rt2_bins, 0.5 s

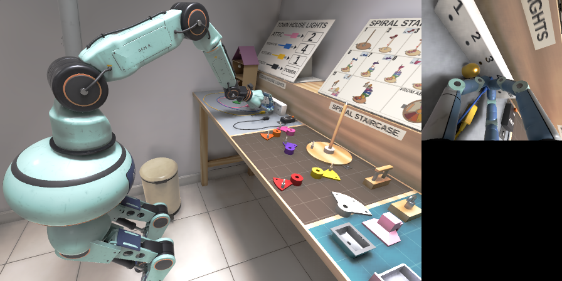R 723 227 35, 91 2 -41, 23 -86 46, 2, tips 0 -12 144, 1 1 139, -12 6 144. Base. Camera 131 -600 391, 27 82 -51, 95 -30 1

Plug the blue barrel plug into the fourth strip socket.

0 122 128 129 128 128 128 255 129 117 136 132 130 130 119 140 141 128 128 128
